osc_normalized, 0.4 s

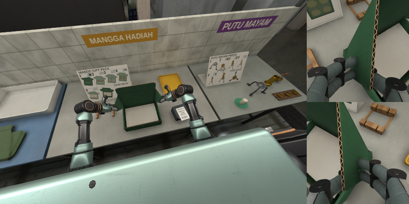R 529 -164 194, 36 46 -81, 59 -78 -18, 0, tips 0 -6 146, 12 8 146, -12 8 147. L 529 175 193, 35 -45 -82, -59 -79 18, 0, tips 0 5 145, 12 -9 146, -12 -9 146. Base. Head -12 58. Camera 122 -14 853, 51 -11 -85, -21 -98 0

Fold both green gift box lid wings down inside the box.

[-0.077, 0.165, -0.030, 0.258, -0.040, -0.609, 1.00, 0.000, 0.000, 0.000, 0.000, 0.000, 0.000, 0.000, 0.000, 0.000, -0.076, -0.169, -0.032, -0.270, -0.048, 0.622, 1.00, 0.000, 0.000, 0.000, 0.000, 0.000, 0.000, 0.000, 0.000, 0.000, 0.000, 0.000, 0.000, 0.000, 0.000]
